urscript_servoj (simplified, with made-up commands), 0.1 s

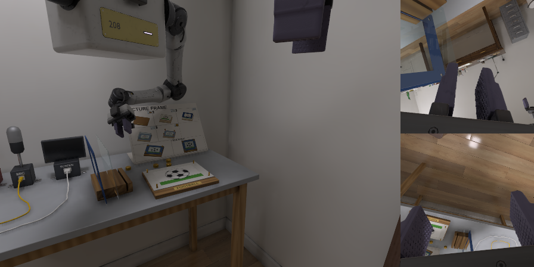R joints 79 37 -76 90 -99 98 -128, 577 -198 444, 0 0 -100, 0 -100 0, 94. L joints -29 37 -95 123 -78 -67 -144, -53 40 209, 63 -43 -64, 77 46 44, 24. Torso joints 655. Base. Camera 612 -470 398, -51 82 -25, 85 53 0
right: servoj([1.3770, 0.6403, -1.3203, 1.5779, -1.7265, 1.7046, -2.2335])
right: rq_move(0)
left: servoj([-0.5015, 0.6496, -1.6570, 2.1480, -1.3689, -1.1743, -2.5063])
left: rq_move(189)
set_torso([0.655])
set_base([0.000, 0.000, 0.0000])

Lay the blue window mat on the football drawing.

left: servoj([-0.6066, 0.4768, -1.6155, 2.1264, -1.3320, -1.2887, -2.4854])
